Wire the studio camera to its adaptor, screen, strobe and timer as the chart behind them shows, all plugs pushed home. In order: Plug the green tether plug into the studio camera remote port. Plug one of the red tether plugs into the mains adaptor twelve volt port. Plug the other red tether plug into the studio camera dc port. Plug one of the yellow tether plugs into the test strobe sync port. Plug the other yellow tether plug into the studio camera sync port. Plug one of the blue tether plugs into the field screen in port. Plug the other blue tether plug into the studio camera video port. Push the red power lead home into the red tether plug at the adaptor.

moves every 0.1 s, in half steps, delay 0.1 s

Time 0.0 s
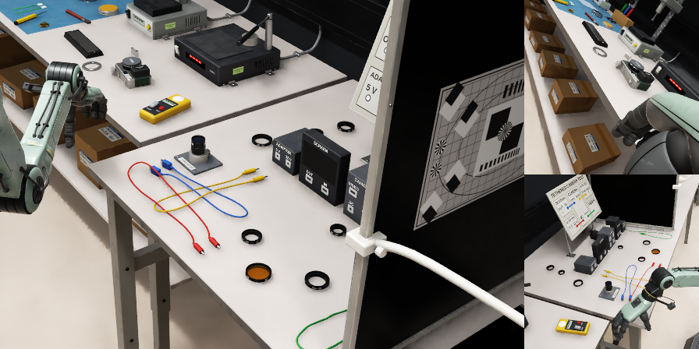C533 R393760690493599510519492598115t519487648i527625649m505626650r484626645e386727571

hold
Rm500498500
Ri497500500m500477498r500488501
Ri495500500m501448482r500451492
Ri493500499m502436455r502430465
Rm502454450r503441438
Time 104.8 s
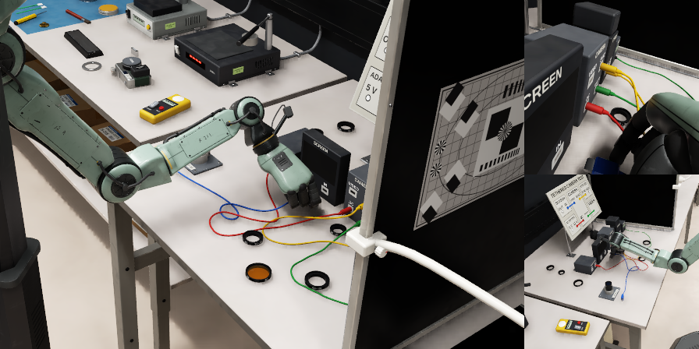C533 R539771631531593518553499415007t523536629i524572631m508554575r486552568e431733596

R517498514501500498500
R522500518
R520500517501500498500
R514498512t501504498
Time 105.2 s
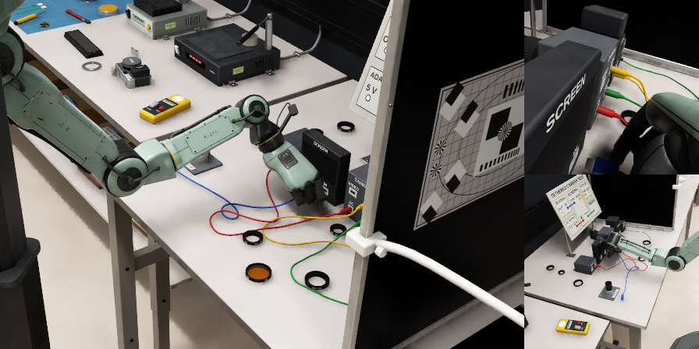C533 R543770634532593519553499415007t523536629i524572631m508553576r486552568e434731598

R511500509
R511498507
R507500504t500504499
R505500503
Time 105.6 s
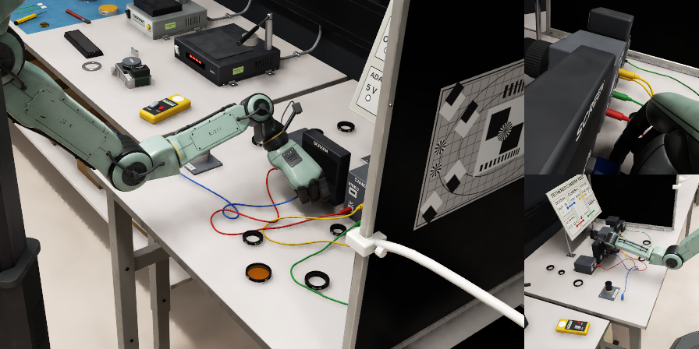C533 R545770636532593519553499415007t523537628i524572631m508553576r486552568e437728600

R503500503t501504499i501495498
Rt501505498i501494497r500500499
Rt501506498i501493497
Rt502507497
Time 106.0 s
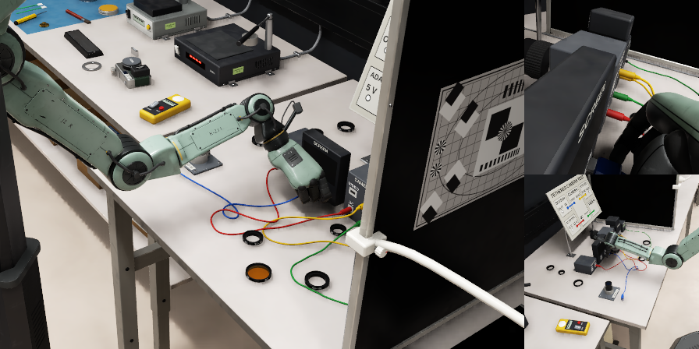C533 R545771636532593519553499415007t522537628i524572631m508553576r486552568e437728600

Rt502508497i502491496
R505500503
R506500505
R506498505
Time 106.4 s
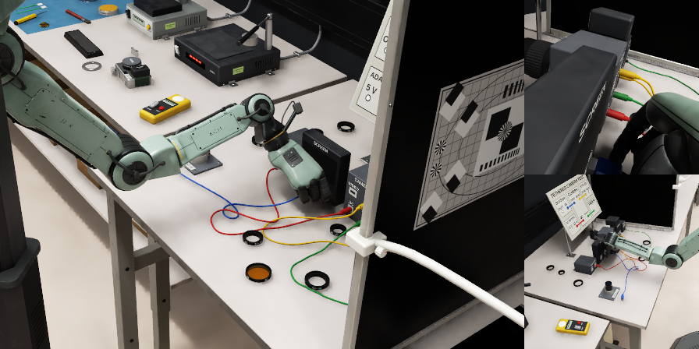C533 R545771636532593519553499415006t522537628i524572631m508553576r486551568e437728600

R506498505
hold
hold
R500498500
R495498497
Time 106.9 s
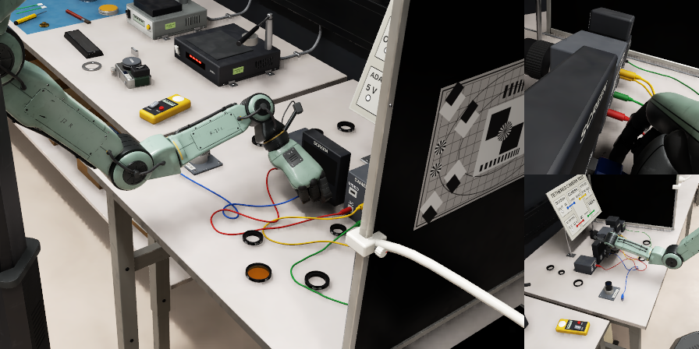C533 R546771636532593519553499415006t522537628i524572631m508553576r486551568e437728600

R491502492
R489502491t502505499i501494497m500501499
R492500494t501503499i500496498
Rm500501500
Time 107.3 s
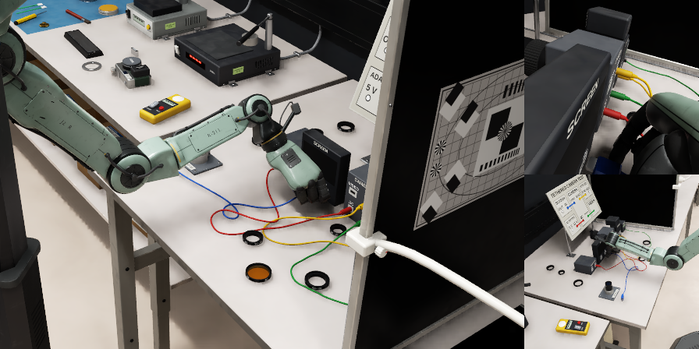C533 R544771635532593519553499415007t524537629i525572631m508554576r486551568e435730599

Rm500500501
Rr500500501
R500498500500498500500
R500498500500494500500
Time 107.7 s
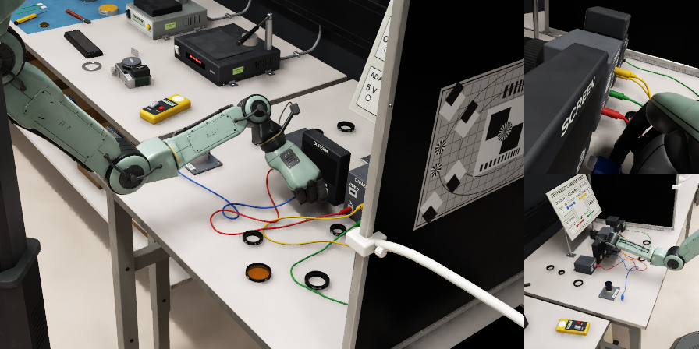C533 R544771635532593519553499415007t524537629i524572631m508554576r486552568e435730599

R500498500499490502500
R503498503499490502500
R506498505499492502500
R508500506
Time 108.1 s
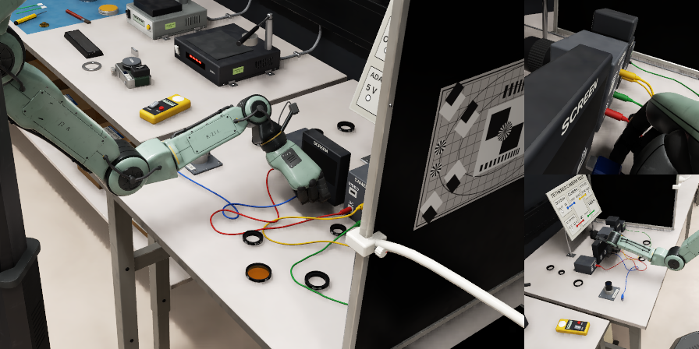C533 R544770635530593521558499419007t524537629i524572631m508554576r486552568e435730598

R509500508500498500500
R506498507
R506498505
Rt501504499
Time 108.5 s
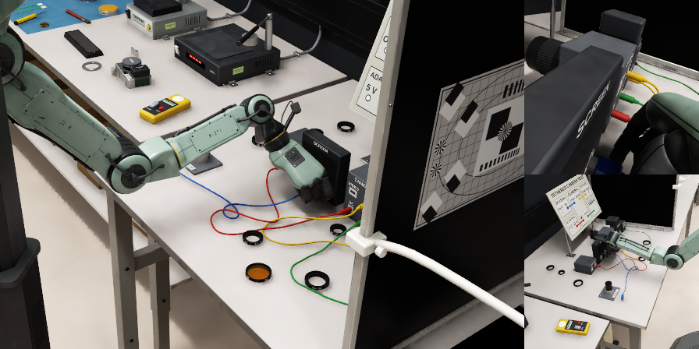C533 R545770637529593521560499420007t523537628i524572631m508554576r486552568e437729599

Rt501505498i501494497r500500499
Rt501506498i501493497
Rt501507498
Rt502508497i502491496m500500499
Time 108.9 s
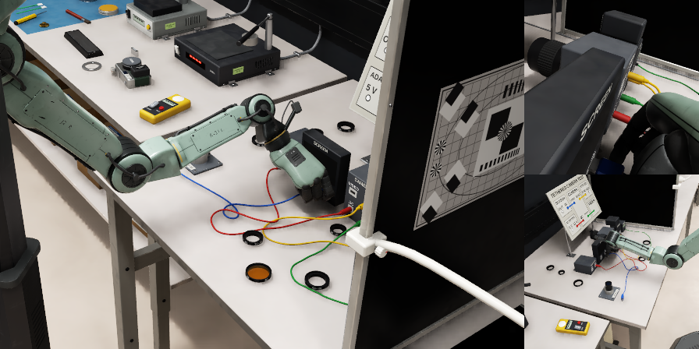C533 R546770637529593521560499420007t523537628i524572630m508554576r486552568e437729599

R503502503
Rt502509497
R504500505
hold
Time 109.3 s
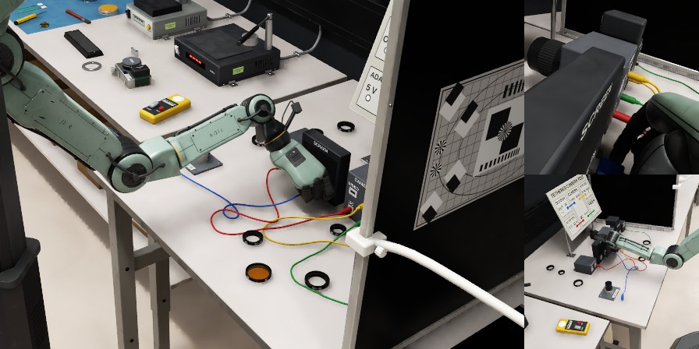C533 R546770637529593521560499420007t523537628i525572630m508554575r486551568e437729599

hold
R498500501
R493500496
R489502493
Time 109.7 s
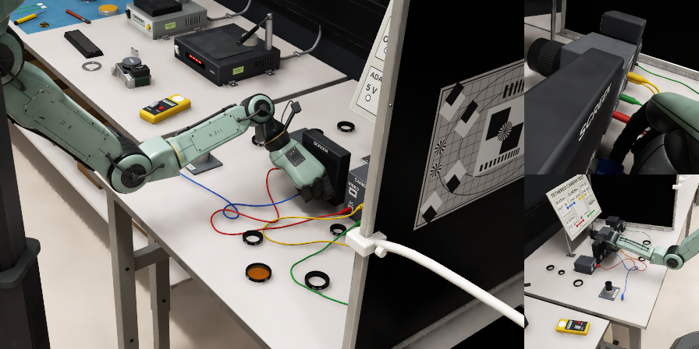C533 R545770637529593521560499420007t524537629i525572631m508554575r486551568e437729599

R489500491t501506498i501493497
Rt500504499i500495498
Rm500500501
R500500500t500504499
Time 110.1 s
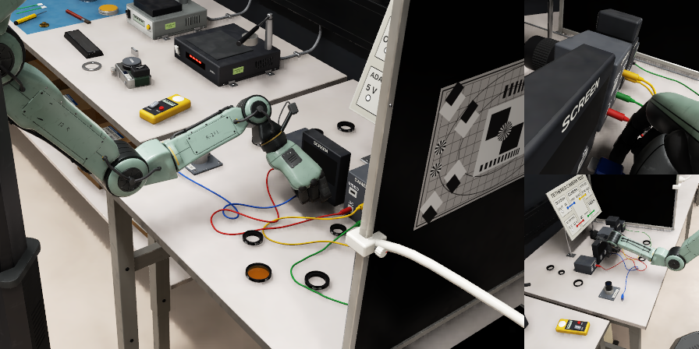C533 R544770635529593521560499420007t524537629i524572631m508554575r486551568e435731598

Rr500500501
hold
R502502499499498498500
R506504498499496496500
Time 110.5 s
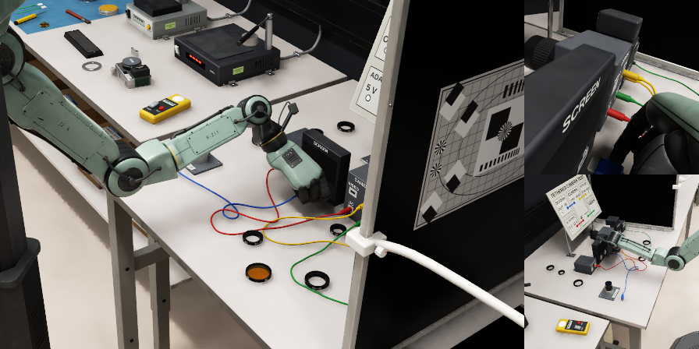C533 R544770635529593521560499420008t524536629i524572631m508554576r486551568e435731598

R506504500
R507504504499498498500
R510502505
R508500506
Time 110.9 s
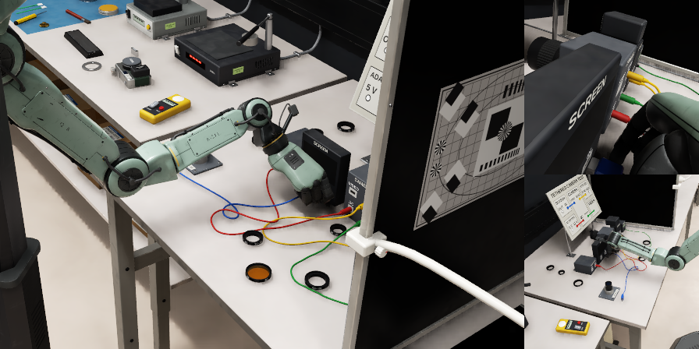C533 R546771636530593521562497422008t524536629i524572631m508554576r486552568e435730598

R506498505
R503498503
Rt501505498
R503500503t501506498i501494497r500500499
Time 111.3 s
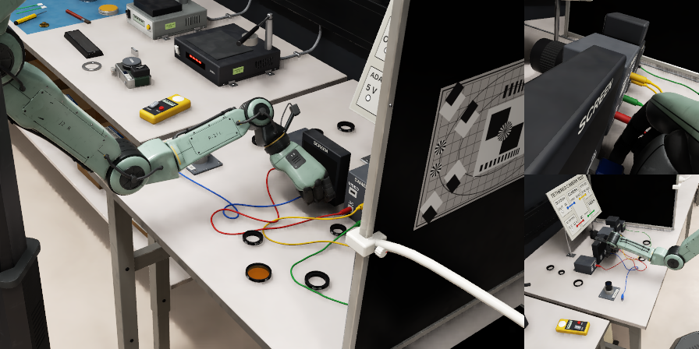C533 R547771636531593521562497422007t523536629i524572631m508554576r486552568e436730598

Rt501507497i501493496
Rt501508497i501492496
Rt502511496i502490495
R503500503502506499500t502518492i503484491m500499501r500500501
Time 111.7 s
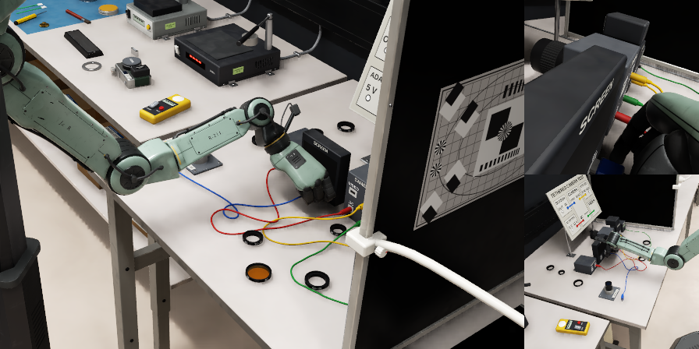C533 R547771636531593521562497422007t523537629i524572630m508554576r486551568e436730598

R504498507502512501500t503522489i504480488m500499500
R507498510502518501500
R510498514502520501500m500500499r500500499
R513496515502514501500i504479488
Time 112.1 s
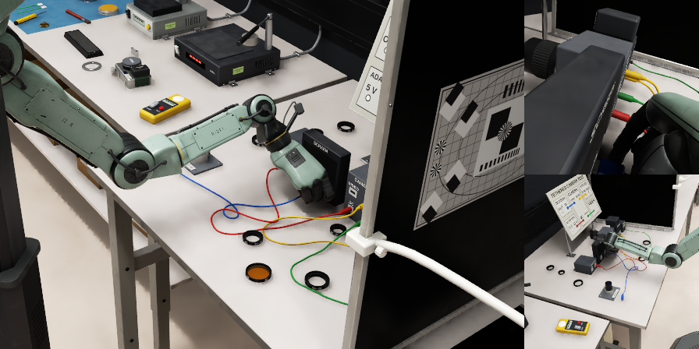C533 R547771637532593519553499415006t522537628i525572631m508553577r486552568e438727600

R515498514i503479487
R517498514500502500500
R517498514
hold
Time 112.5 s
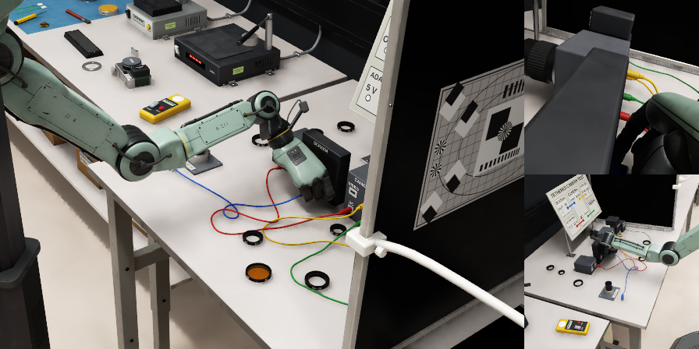C533 R548771638533593518549500413006t520538628i525572631m508554576r486551567e441724603

hold
hold
hold
R502498501t503511495i501488494
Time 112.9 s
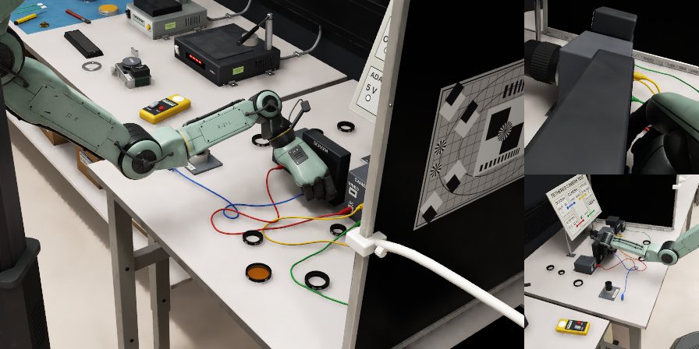C533 R549771639533593518549500413005t520538628i526572631m508554576r486551567e442723604

R498500499t499500500i500499500
Rt500499500i500501500
R498500499
Rt500499500i500501500
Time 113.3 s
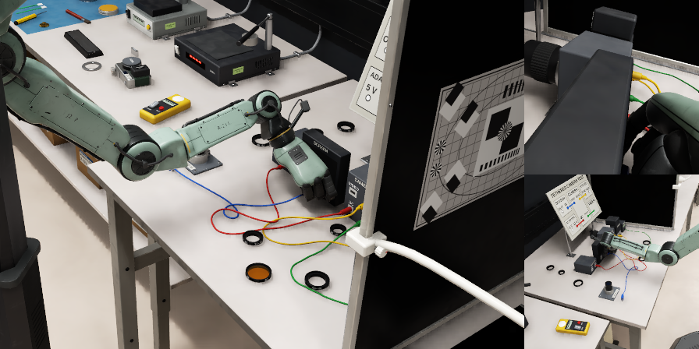C533 R549771639533593518549500413007t519537628i525574632m508554576r486551567e441724603

Rt500498500
Rt500495501i500504499
Rt500495500
Rt500498500m500500501r500499501
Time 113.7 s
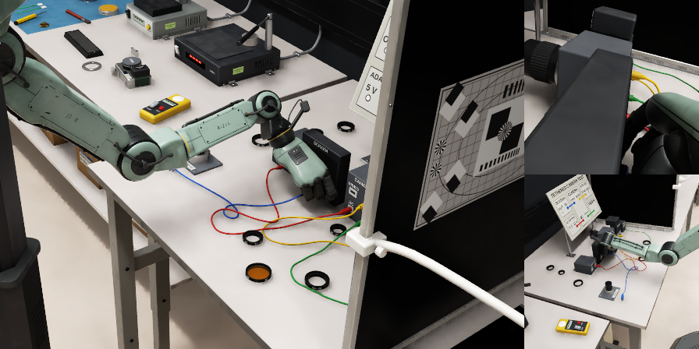C533 R549771639533593518549500413012t520533629i525576631m508554576r486551567e441724603

R498498499t502500500i499503500m500499507r500498506
R495494497t502501500i498502500m500498509
R489486493501496498500t502501500m500499509r500499507
R481472485503490495500m500500506r500499506
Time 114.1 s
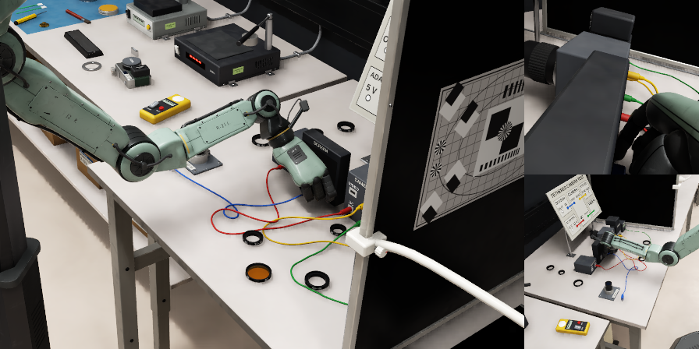C533 R548770638533593519550500413014t521532629i524580631m508552584r487549573e441724603

R470462478504486493500m499501504r500499506
R466456477508480491500
R463454482509476489500m500500502
R462452484509474489500
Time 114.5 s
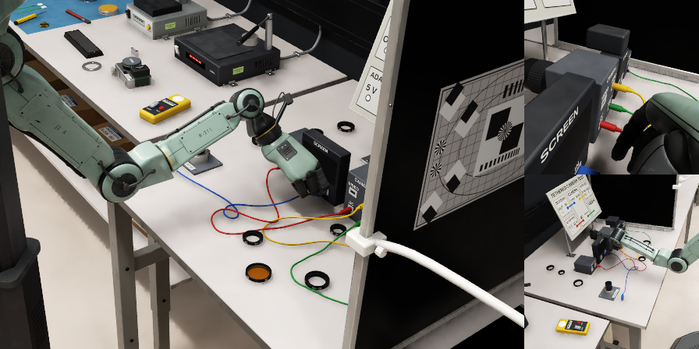C533 R540760634536589529562500422014t522533629i523580631m508552589r487548580e429735593

R455450489511470488500
R448446495514464485500
R438448502517460487500
R424454510517458488500
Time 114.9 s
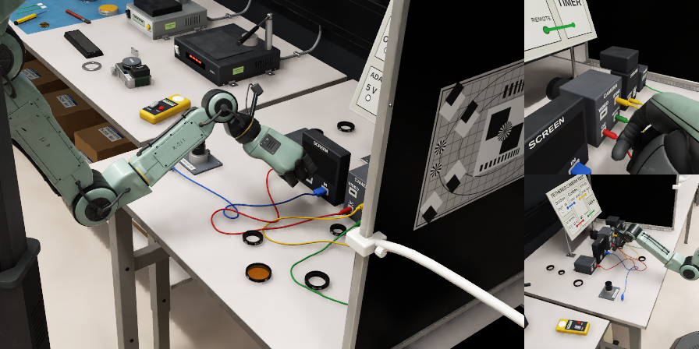C533 R531749633535583544578500438014t522533628i523580631m508552590r487548580e420742585

R415464517516456491500
R408476521517454493500
R406486522515452493500
R404494523513452496500
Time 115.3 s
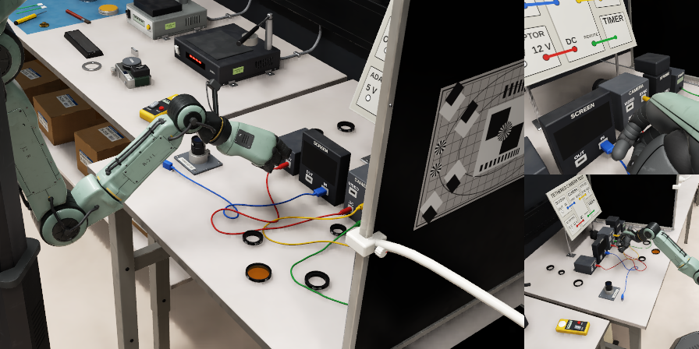C533 R511742637522575563594500467014t522533628i523580631m508552590r487548580e406747575

R403498523510452499500
R403502525507452502500
R406508526505454503500
R406512528502452501500
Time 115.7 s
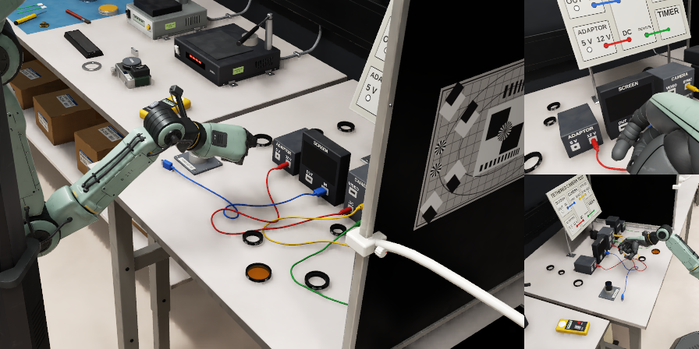C533 R488741643499570571600499502014t522533628i523580631m508552590r487548580e394750568

R408520528500452500500
R412530527498452501500
R418544527494452500500
R428560526493454498500
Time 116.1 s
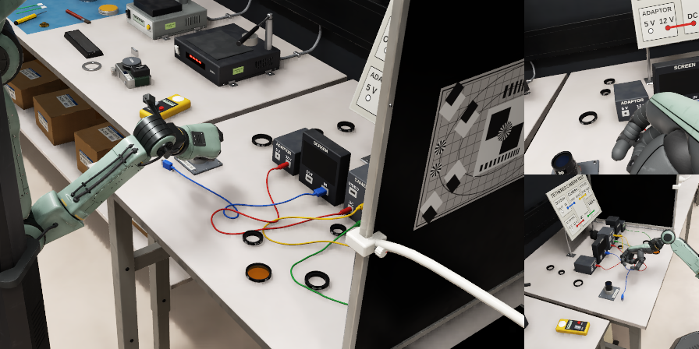C533 R465748649473573563592499540014t522533628i523580631m508552590r487548580e386750564

R441566526493456498500
R456564528493460498500
R472552525496470499500
R484536517496482499500
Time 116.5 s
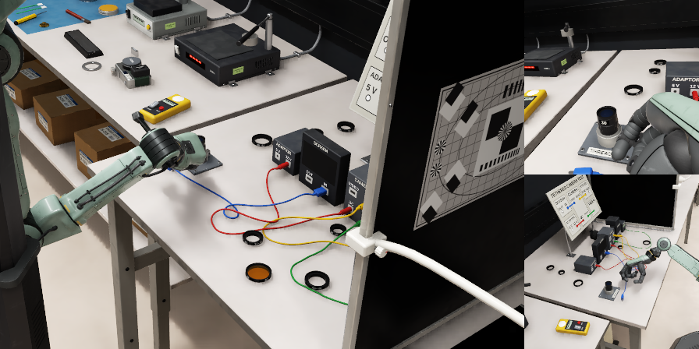C533 R455760653459576551578499563014t522533628i523580631m508552590r487548580e385750564

R493518511498490499500
R497506505
hold
hold
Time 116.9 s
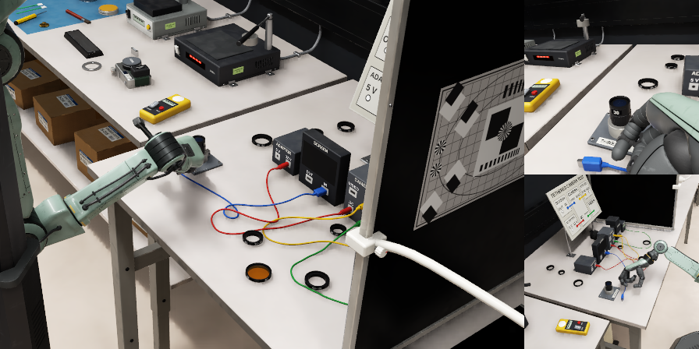C533 R453764655457577547573500568014t522533628i523580631m508552590r487548580e387750565

R494506516494500493500
R489514533490498486500
R486516544486498481500
R485518548485500479500
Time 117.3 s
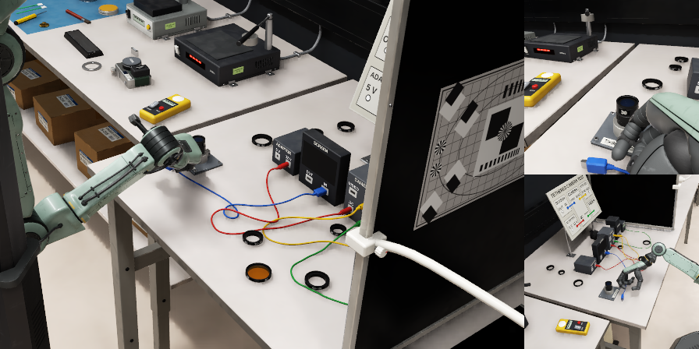C533 R451767661463583541573498569014t522533628i523580631m508552590r487548580e388750566

R486516544487500479500
R488514535488498483500
R494516521493500490500
R497516505
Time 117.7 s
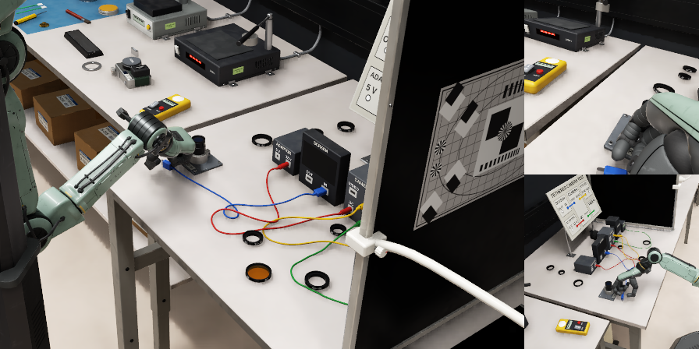C533 R449770668473590534572495570014t522533628i523580631m508552590r487548580e389750567

R496512495
R493504490
R490500488
R490500488
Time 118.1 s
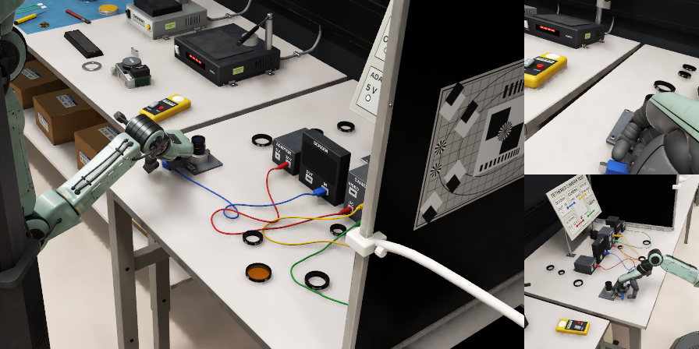C533 R449772667474591534572495569014t522533628i523580631m508552590r487548580e387750566

R491502490
R491502490
R490500488
R492500488
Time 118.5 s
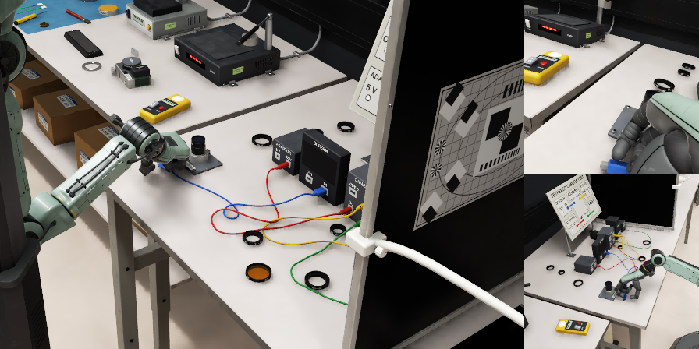C533 R446772664474591534572495569014t522533628i523580631m508552590r487548580e385750563

R496500493
R498500499
hold
R500500500
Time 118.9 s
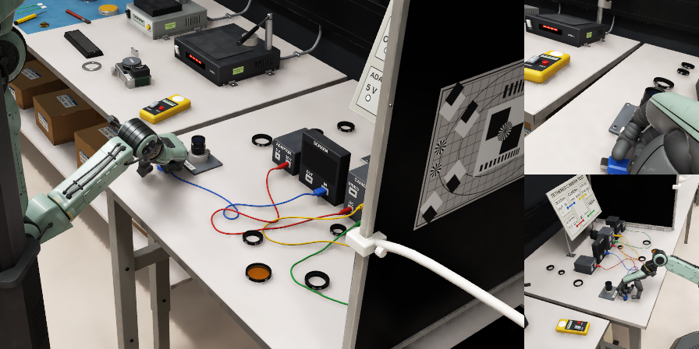C533 R445772663474591534572495569014t522533628i523580631m508552590r487548580e383750562

R502500499501500502500t500502500i500498500
R506500498498500509500t500505500i500495500
R512500498496500516500i500495500
R516500499496500520500i500495500
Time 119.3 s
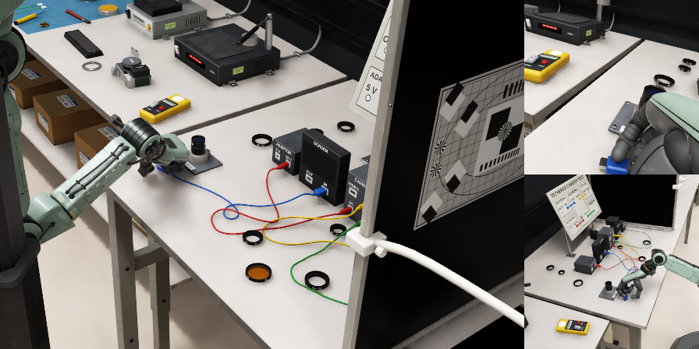C533 R446772663469589533572500569008t522537629i523576631m508552590r487548580e386750564

R514502498494500521500i500495500
R507502496493500517500t500501500i501495500
R501500496491498513500t500502500i501495500
R499500496490494509500t500503500i500495500
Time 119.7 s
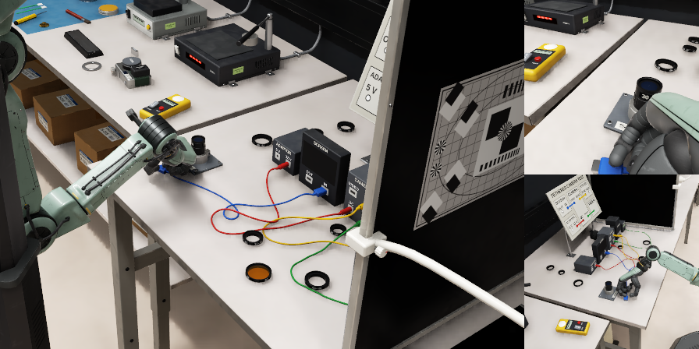C533 R448773662458586529572512569004t522539629i524571631m508552590r487548580e390750568

R502500499490488509500t500503500i500495500
R505500503492486509500t500504500i500495500
R509500508493486506500t500504500i500496500
R509500510498486501500t500504500i500497500
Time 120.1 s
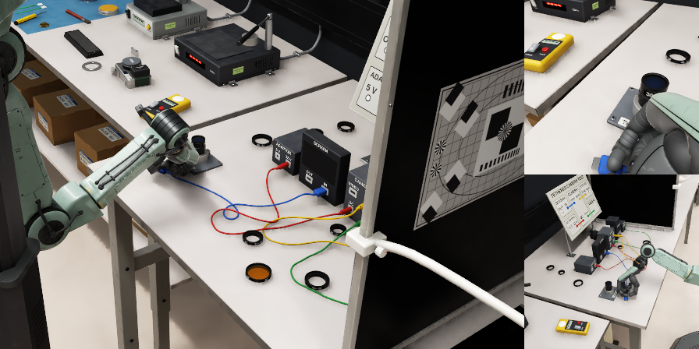C533 R448773662450584520564521574000t522542629i525565631m508552590r487548580e397749573

R509500510503488497500t500504500
R506500507503492497500t500504500i500499500
R502500501501498498500t500505500
Rt500502499i500498499
